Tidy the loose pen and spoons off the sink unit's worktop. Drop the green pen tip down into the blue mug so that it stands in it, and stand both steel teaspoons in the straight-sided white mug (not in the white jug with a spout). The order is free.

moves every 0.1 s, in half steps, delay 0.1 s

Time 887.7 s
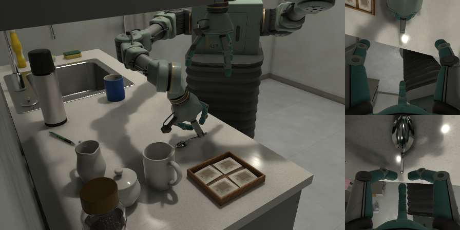C527 R515617447536587535471475592025t500480632i518510633m482510633e461561489 L528568461500600500402500521142t500582647i571459647m429459647e598520466

R505538507
R503526506
R502514504
hold
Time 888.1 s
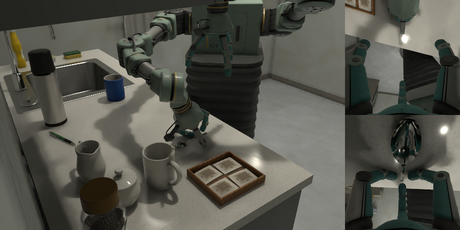C527 R516623448535586536469475592025t500480632i517511632m482510633e462565489 L528568461500600500402500521142t500582647i571459647m429459647e598520466

hold
R500502503t500504501i497497501m504498500
Rt500505501
R499502501i496497501m505498500
R499502501t500504500i496497500m505498500
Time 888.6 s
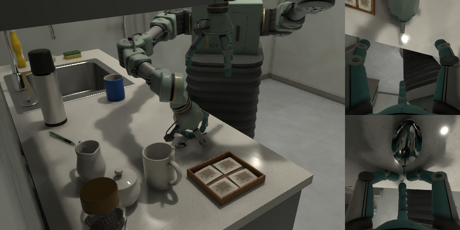C527 R516623447535587535469475592016t500484633i514509633m486508633e463565489 L528568461500600500402500521142t500582647i571459647m429459647e597520466

R499504501t500504500i496497500m504497500
R499504501t500504500i496497500m504497500
R499504501t500504500i496497500m504497500
Rt500502500i496497500m505498500
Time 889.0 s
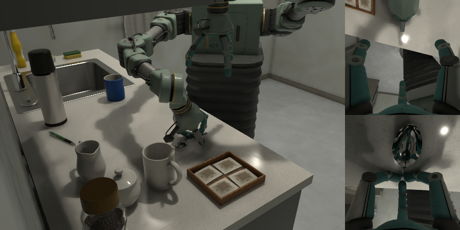C527 R516624447535587535469475592006t500489632i509507633m490505633e463565489 L528568461500600500402500521142t500582647i571459647m429459647e597520466

R499502501t500498501i501499500m505498500
R497502503t500498500m505497499
Rt500502499i497497497m502499497
R499498501t500504498i495496496m503498496
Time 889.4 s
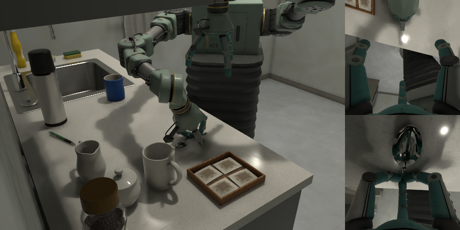C527 R515624447535587536469475592004t500488632i509506633m494503633e463565489 L528568461500600500402500521142t500582647i571459647m429459647e597520466

R499492501m502499497
R499480501i496496498m503499498
R500464503
R500448503i495495497m503498498
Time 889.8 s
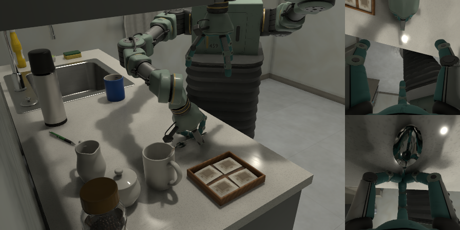C527 R515623447535587536469475592001t500490632i508506632m495503631e463565489 L528568461500600500402500521142t500582647i571459647m429459647e597520466

R502434504t500502499i497496498m501499499
R502428504
R502442504m502500499
Rt500503498i496497496m503499498
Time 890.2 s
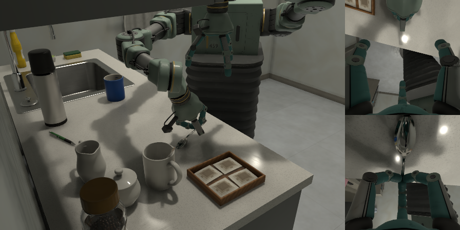C527 R515614447535587536469475592001t500490632i508505633m494502631e462560489 L528568461500600500402500521142t500582647i571459647m429459647e597520466

R502482504
Rm503499499
hold
hold
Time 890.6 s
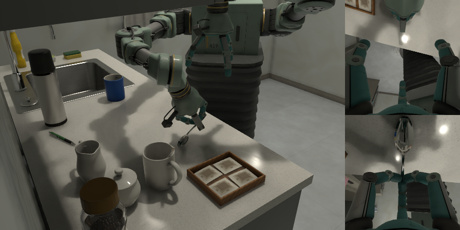C527 R515611447535586536469475592001t500490632i508505633m495502631e462557489 L528568461500600500402500521142t500582647i571459647m429459647e598520466

hold
hold
R500498503
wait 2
R494486489493512499500
R489472474487526496500e479506511 Le497500500
R481452453481546494500
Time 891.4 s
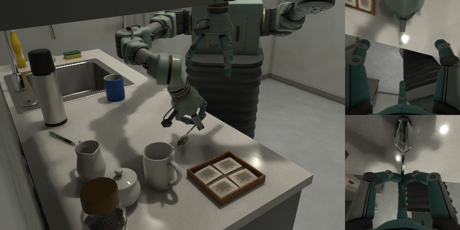C527 R515610446536587534471476593001t500490632i508505633m495502631e462557489 L528568461500600500402500521142t500582647i571459647m429459647e598520466

R476438440477558490500
R473428432477568484500
R473424426476570478500
R471424425479572473500
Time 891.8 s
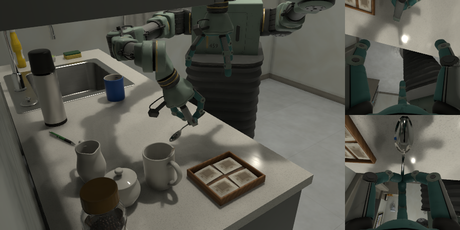C527 R511602436548587512498487599001t500490632i508505633m495502631e455557493 L528568461500600500402500521142t500582647i571459647m429459647e598519466

R473424423482570467500
R473424423483568463500
R473426423485566457500
R472426421487564452500
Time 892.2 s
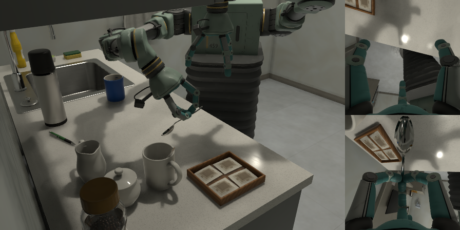C527 R507591424561578484532494595001t500490632i508505633m495502631e448560497 L528568461500600500402500521142t500582647i571459647m429459647e598519466

R472430421489560450500
R472432418490558445500i495497497
R472434418492554441500
R472438415493550437500
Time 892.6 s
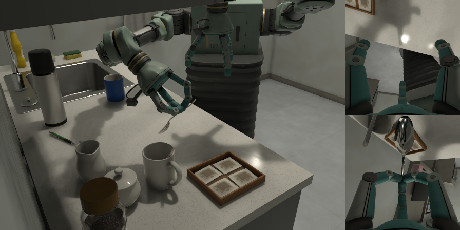C527 R503580411570559460558487581001t500490632i508505633m495502631e445565500 L528568461500600500402500521142t500582647i571459647m429459647e598519466

R473442413493544434500t500504498m503499498
R472450412494538435500
R474462416496532436500
R477482427496526445500
